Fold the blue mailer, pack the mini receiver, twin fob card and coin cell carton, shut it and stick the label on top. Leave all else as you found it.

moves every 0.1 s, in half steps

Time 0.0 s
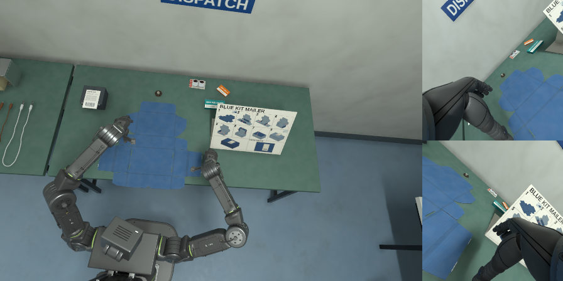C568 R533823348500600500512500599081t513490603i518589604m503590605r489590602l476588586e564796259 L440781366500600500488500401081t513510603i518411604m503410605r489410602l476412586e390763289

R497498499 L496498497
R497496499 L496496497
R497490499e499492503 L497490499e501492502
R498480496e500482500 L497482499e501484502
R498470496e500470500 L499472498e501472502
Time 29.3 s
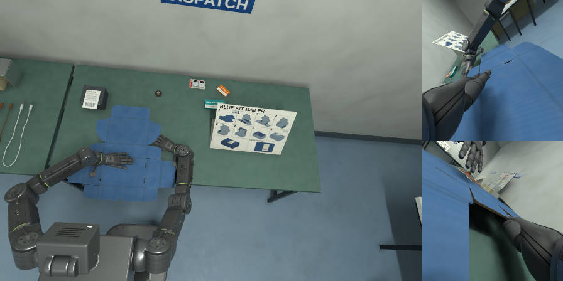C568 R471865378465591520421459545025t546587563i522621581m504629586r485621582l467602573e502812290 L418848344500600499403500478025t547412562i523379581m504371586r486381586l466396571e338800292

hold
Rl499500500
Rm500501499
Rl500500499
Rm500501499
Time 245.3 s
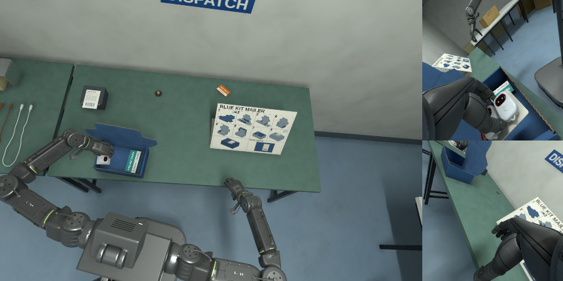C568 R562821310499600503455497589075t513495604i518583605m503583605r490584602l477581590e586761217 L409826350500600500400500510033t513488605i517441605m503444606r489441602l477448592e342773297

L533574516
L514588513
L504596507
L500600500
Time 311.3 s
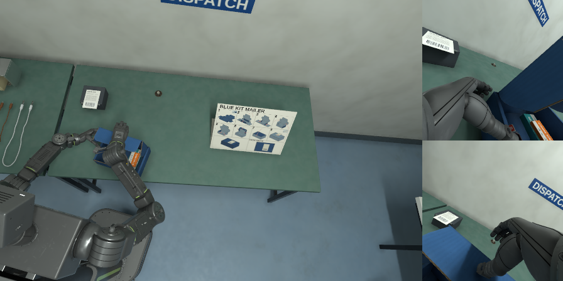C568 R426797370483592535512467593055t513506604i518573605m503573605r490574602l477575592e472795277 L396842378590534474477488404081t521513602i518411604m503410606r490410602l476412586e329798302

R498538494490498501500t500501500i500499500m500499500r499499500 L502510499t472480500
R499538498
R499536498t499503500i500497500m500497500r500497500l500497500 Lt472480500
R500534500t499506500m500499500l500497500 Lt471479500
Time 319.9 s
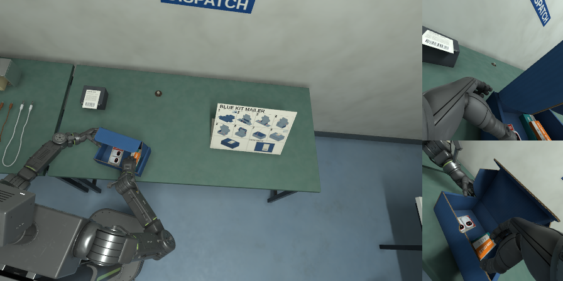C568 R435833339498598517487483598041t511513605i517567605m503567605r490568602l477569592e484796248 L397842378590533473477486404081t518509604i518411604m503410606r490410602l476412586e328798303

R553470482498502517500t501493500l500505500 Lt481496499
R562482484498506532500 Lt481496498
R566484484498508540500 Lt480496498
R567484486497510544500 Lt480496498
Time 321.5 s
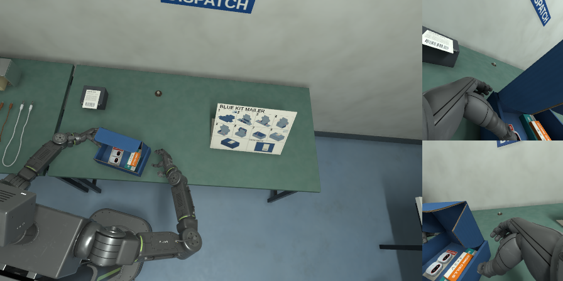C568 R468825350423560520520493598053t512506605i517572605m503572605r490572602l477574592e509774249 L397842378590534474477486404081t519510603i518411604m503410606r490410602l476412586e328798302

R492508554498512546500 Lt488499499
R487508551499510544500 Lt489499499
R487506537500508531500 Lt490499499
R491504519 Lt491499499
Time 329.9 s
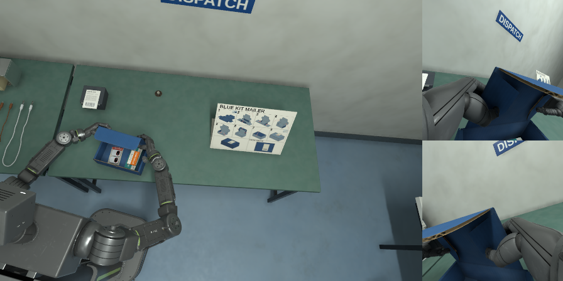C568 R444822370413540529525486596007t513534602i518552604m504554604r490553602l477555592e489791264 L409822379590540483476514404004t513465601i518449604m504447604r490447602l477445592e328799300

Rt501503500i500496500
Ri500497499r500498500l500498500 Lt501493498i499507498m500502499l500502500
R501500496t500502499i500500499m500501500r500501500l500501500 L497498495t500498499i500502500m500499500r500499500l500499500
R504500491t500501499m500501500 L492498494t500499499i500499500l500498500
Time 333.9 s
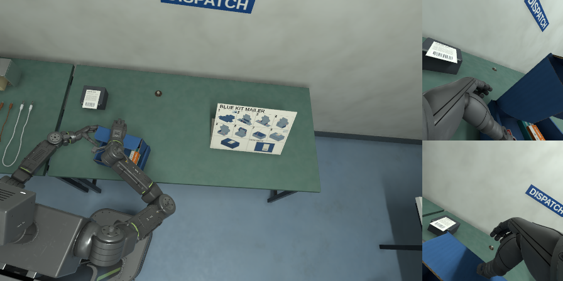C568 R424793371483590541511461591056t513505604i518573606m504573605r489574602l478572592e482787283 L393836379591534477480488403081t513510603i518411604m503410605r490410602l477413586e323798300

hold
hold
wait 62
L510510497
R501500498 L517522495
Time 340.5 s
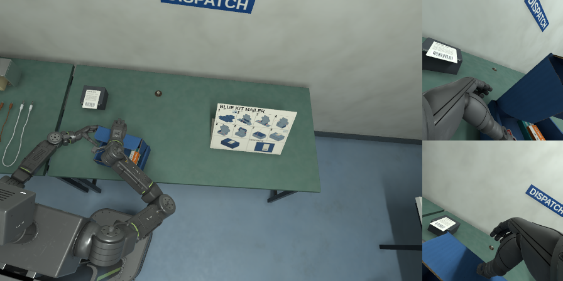C568 R424793371483590541511461591056t513505604i518573606m504573605r489574602l478572592e482787283 L394836379591534477480488403081t513510603i518411604m503410605r490410602l477413586e324798300

R503506497496500501500 L517528495500498500500
R507516496492498500500 L511530495
R507524494487498499500 L503530497
R502530491485496500500 L501528498
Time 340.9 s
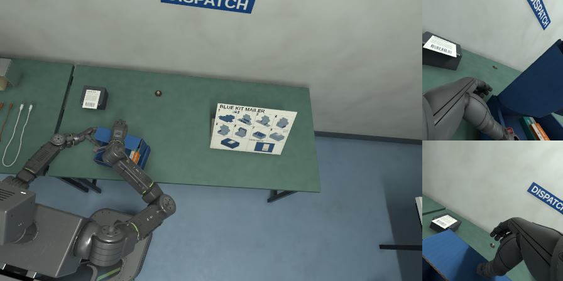C568 R425795371482591537511464593056t513505604i518573606m504573605r489574602l478572592e483787283 L396841379591534477480488403081t516511603i518411604m503410605r490410602l477413586e328799300

R499532490487496499500 L501522498
R497534490490498501500t500501500 L501514498501500502500t492499500
R498534494
R499534496t499503500i500498500m500498500r500498500l499500499
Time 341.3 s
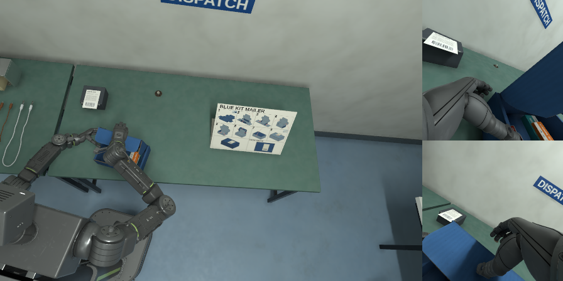C568 R425800370482593531510470595055t513505604i518573606m504573605r489574602l478572592e483788282 L396843379591534477480487403081t523513602i518411604m503410605r490410602l477413586e329799301

R501530496t500505500i500499500m500499500 Lt487497501
R500528494t500510500i500496500m500497500r500496500l499499499 Lt483496501
R503528487498498501500t501517499i499492500m500495500l499500499 Lt481496500
R503528479496498501500t501516498i499491499m500494499r500497500l500501499 Lt482496500
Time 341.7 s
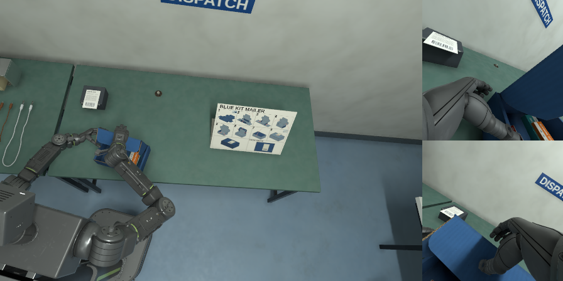C568 R425805369482593531510470595047t513511604i518570606m504571605r489571602l477569593e482789280 L396843379591534477480487403081t523513602i518411604m503410605r490410602l477413586e329799301

R501526473496500501500t501514498i500491499m500493499l500502498 Lt481495500
R496524468498504501500t499490501i500502500m499500500l499502499 Lt479494500
R493526465499506498500t498484501i501504500l499502499 Lt476493500
R490530461503508495500t498484501i500503500m500501501r500498500l499501499 Lt475492499
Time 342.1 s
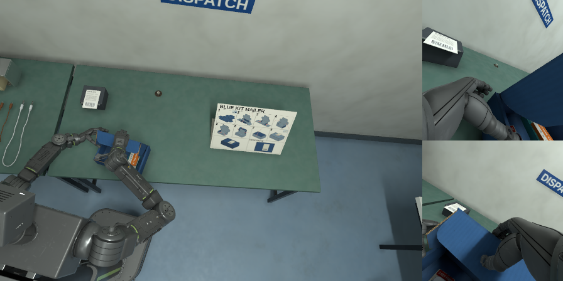C568 R425809364482594529511472595040t513515604i518567605m503567605r489569602l477570592e483791276 L396843379591534477480486403081t522513602i518411604m503410605r490410602l477413586e329799301

R489532459506510492500t499489500i500502500m500501500r500499500e487520468 Lt474492499
R489536457510512489500l500499499 Lt474491499
R488544456515514486500t499500500r500498500l500499500 Lt476491499
R486552454520516482500t500512500i500496500m500498500r500495500l500494500
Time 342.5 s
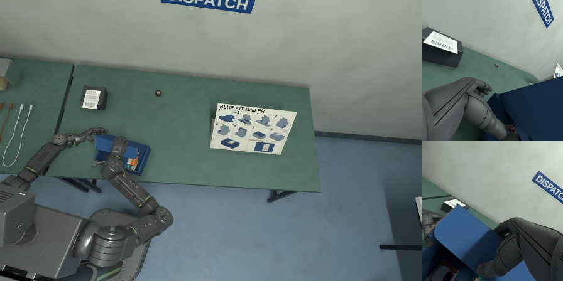C568 R423815358489593535515467593052t513505604i518570605m503569605r489568602l477569592e480794270 L396842379591533477480486403081t520513603i518411604m503410605r490410602l477413586e329799301

R486558456522514482500t501513500m500497500 Lt477491499
R487562460522512482500i500495500r500499500
R488560464521508484500i500496500m500496500r500498500
R490558470521504484500t500505500m500497500e481514461 Lt478491500
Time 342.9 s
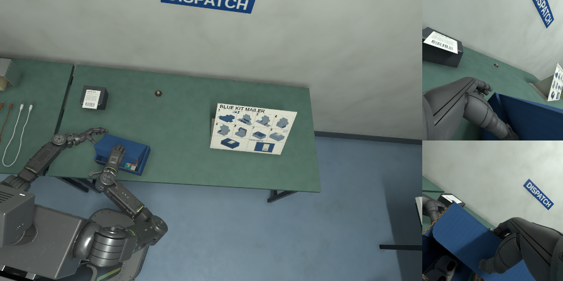C568 R421823351500589546518455587042t513512605i518567605m503567605r490566602l477564592e475799261 L396842379591533477480486403081t521512603i518411604m503410605r490410602l477413586e329799301

R491552475517502485500t500501500i500499500m500499500r500499500e486510473 Lt479491500
R492548479512500484500t500498500i500502500m500502500r500501500l500501500 Lt480491500
R494534487508500490500 Lt481491500
Rm500501500 Lt481491501
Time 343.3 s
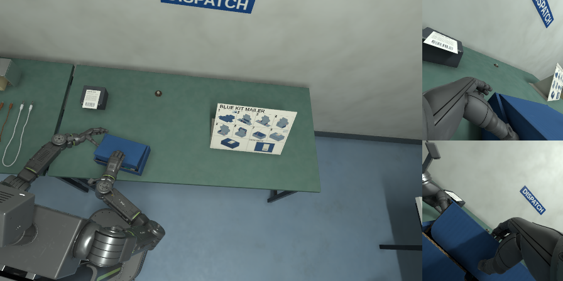C568 R420831348508584553514446583046t513510605i518568605m503568605r489566602l477564592e473801257 L396842379591534477480486403081t521512603i518411604m503410605r490410602l477413586e329799301

Lt482491501
Ri500499500
Lt484491501
Rt499503500i500498500m500499500 Lt485491501
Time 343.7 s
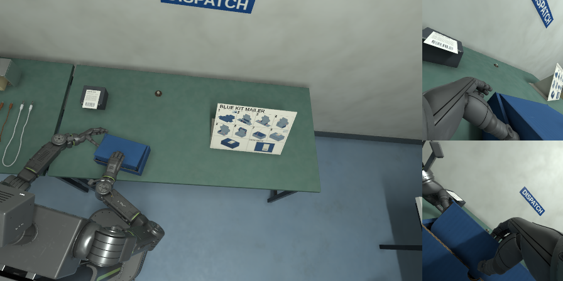C568 R420832347509584554514446583047t513509605i518569605m503568605r489566602l477565592e472801257 L396843379591534477480486403081t522512603i518411604m503410605r490410602l477413586e329799301

R491500496494502502500t499500500i500501500m500502500r500502500l500503500 Lt485490501
R474498488486506502500i500502500
R466496482480506503500t500497500i500505500m500505500r500505500l500505500 Lt484491501
R472498481478504504500t500497500m500504500 Lt484493501
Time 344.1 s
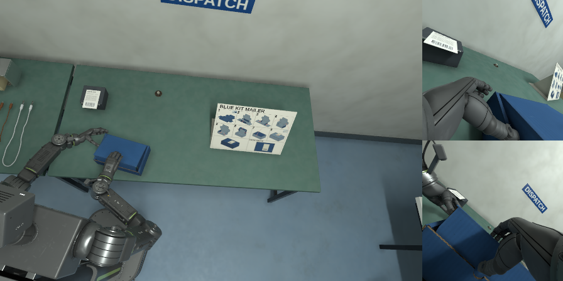C568 R417831346509587549516450585051t512508605i518572605m503572605r489569602l477568592e469802257 L396843378591534476480486403081t523510603i518411604m503410605r490410602l477413586e329799301

R482502480482502503500t500495500i500505500m500506500r500508500l500507500e477506490 Lt484495500
R490510480t500496500m501505500r500507500l500508499 Lt483496500
R494518479t500494500i500505500m501506500r500509500l500508498
R494526479500500500500r500504500l500505498 Lt483495500
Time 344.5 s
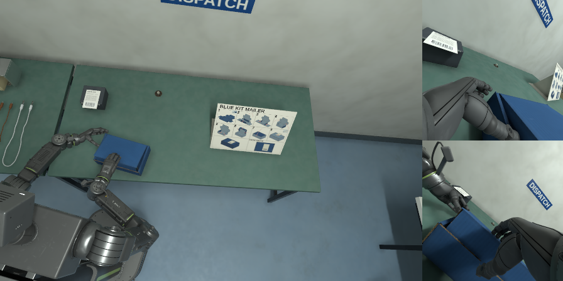C568 R415833342508590542517457589067t512502605i517581605m503582605r489580602l476578591e466802255 L396843379591534477480486403081t523511603i518411604m503410605r490410602l477413586e329799301

R497534480504500499500r500501500
R498538484i501498500m501499500l500501500
R499538490504500499500i501497500m500497500l501499501
R498536494i500496501m500496500l501500500 Lt484495500
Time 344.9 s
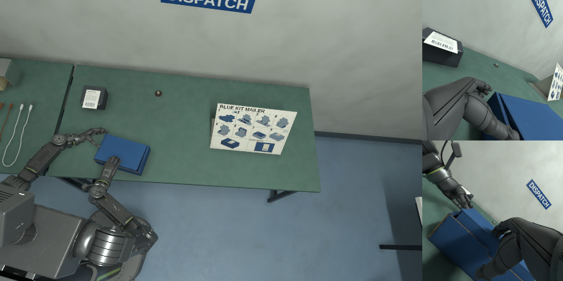C568 R414839340509589544517455588070t512500605i518582605m504583605r489580602l477579590e466803253 L396843379591534477480486403081t523511603i518411604m503410605r490410602l477413586e329799301

R499530496i500496501m500496500
R499524498i500496501m500496501l500501500
R502518499i500495501m500496501
R502516499i500496500m500495500 Lt484494501
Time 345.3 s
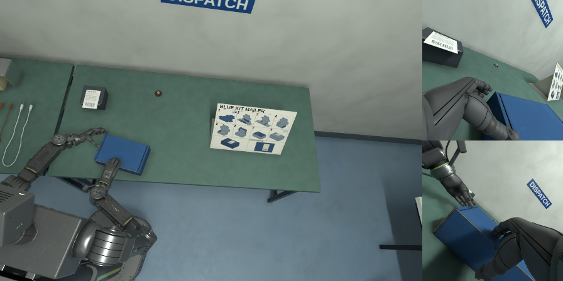C568 R414842340509589545517454587067t512500605i518579606m504580606r489580602l477580590e465803252 L396843379591534477480486403081t523511602i518411604m503410605r490410602l477413586e329799301

R502512499
Ri500498500 Lt483494501
hold
Rm499496501 Lt482494500
Rm499495501
Lt482494500
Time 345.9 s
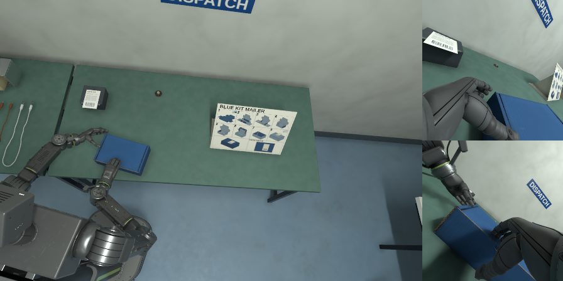C568 R414843340509589545517454587068t512500605i518579605m503580605r489580602l477579590e465803252 L396843378591534477480486403081t522510602i518411604m503410605r490410602l477413586e329799301

Rm499494501 Lt482494500
Ri499497500
Lt481494500
Rm500493500
hold
Lt480494500
Rm500493500
Ri500499500m500492500
Ri500499501 Lt480494500
Lt479493500
hold
Ri500499500m500492500 Lt477493499
Rm500491500 Lt476493499
Ri501500500
Lt479494500
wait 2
Rm499490500 Lt479493499
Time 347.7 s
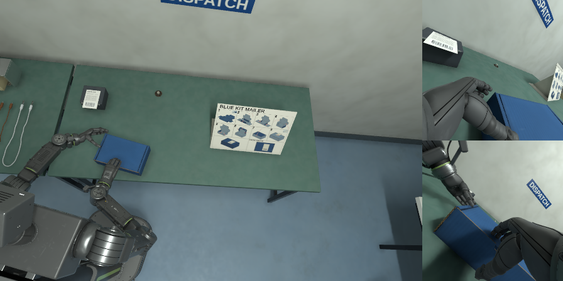C568 R414843340509589545517454587067t512500605i518578606m504580605r489580602l477579590e465803252 L396842379591534477480486403081t522511603i518411604m503410605r490410602l477413586e329799301

hold
hold
Ri500500499 Lt478493499
Lt479493499
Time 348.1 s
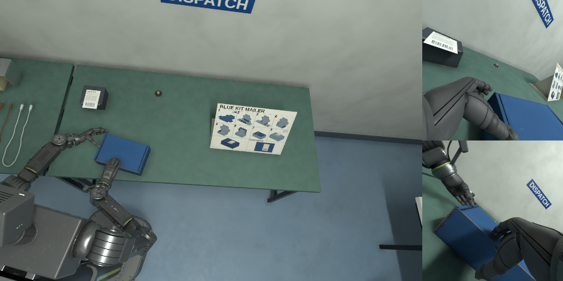C568 R414843340509589545517454587067t512500605i518578606m503580605r489580602l477579590e465803252 L396842379591533477480486403081t522511603i518411604m503410605r490410602l477413586e329799301

Lt480494500
Rm500490500 Lt481494500
Lt482494500
Ri500500501m500489500 Lt483494500
R502494499 L496496499t484495500
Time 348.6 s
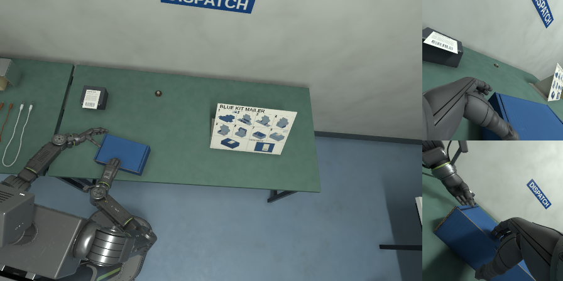C568 R414843340509589545517454587067t512500605i518579605m503579605r489580602l477579590e465803252 L396843379591534477480486403081t522511603i518411604m503410605r490410602l477413586e329799301

R502474499 L488478501e476496496
R508454492 L470462506t486495500e458490497
R515436479m500498500 L451448509
R522426467m500507501 L435438513t495498500
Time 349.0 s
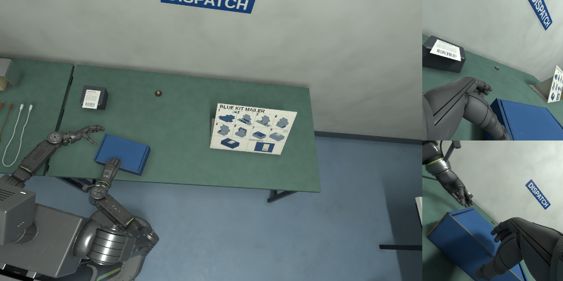C568 R416836338509589544517455588062t512500605i518578606m503570605r489580602l477579590e467803251 L391837380591534477481487403081t508506603i518411604m503410605r490410602l477413586e324797301

R528422459m500509500e520494449 L429434515t500503500
R532422458e508496436 L440444514507496504500t502504500
R535424460e500496432 L459456515518490514500
R529438468e498496447 L478472512521488517500e454478498
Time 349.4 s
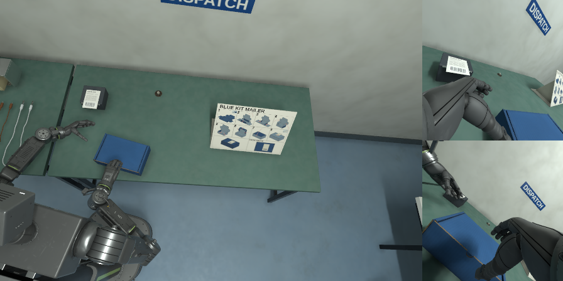C568 R420825333508589544517455588066t512500605i518578606m503578605r489580602l477579590e469802242 L382829383591538480483490402081t510509603i518411604m503410605r490410602l477413586e315794300

R519462478m500501500 Lt502501500e446464516
R510482489 Lt503501500e443452534
Lt502501500e447446543
Le454446545
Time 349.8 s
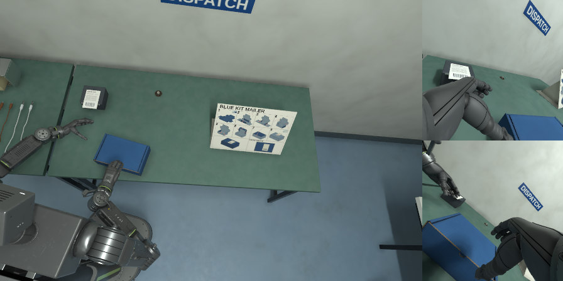C568 R422820330509589544517455588067t512500605i518578606m503579605r489580602l477579590e469802238 L381827384589543486487496401081t513511603i518411604m503410605r490410602l477413586e306788304

Le464448543
Le472452541
Rm500498500r500498500l500498501 L498498499e479456537
R518496506498490499500t500506500i500494500m500493500r500493500l500493502 L495494503508494508500
